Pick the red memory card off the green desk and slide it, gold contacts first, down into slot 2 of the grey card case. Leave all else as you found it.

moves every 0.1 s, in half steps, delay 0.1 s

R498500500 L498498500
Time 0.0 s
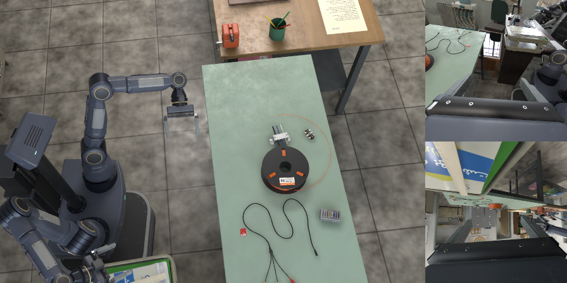C563 R409926349575544550442508581110e317889380 L459932475508547412401495489110e379891512

R498496500 L498496500
R498486500e500486500 L500486500e500486500
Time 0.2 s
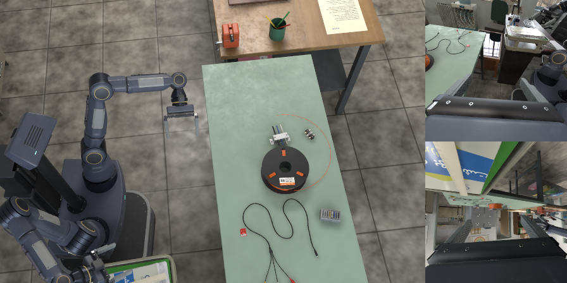C563 R409925349575544550442507581110e317889380 L459932476508547412401495489110e379891512

R500472498e500472500 L500472498e500472500
R500460498e500460500 L498460498e500460500
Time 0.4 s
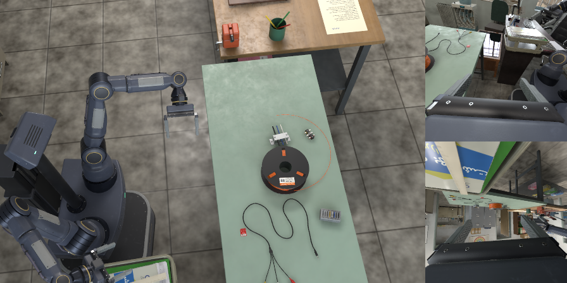C563 R409922349575544550442508581110e317886380 L459928475508547412401495489110e379888512

R498450498e500458500 L498452500e498458500
R498446500e498456502 L498446500e500456500
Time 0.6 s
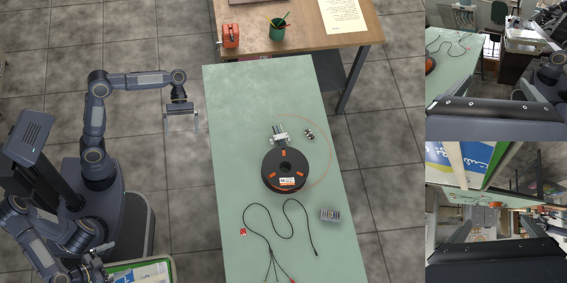C563 R409918349575544550442507581110e317882380 L459924475508547412401495489110e379883512

R498450500e500458500 L498448500e500456498
R498454500e500458500 L500454500e500458498
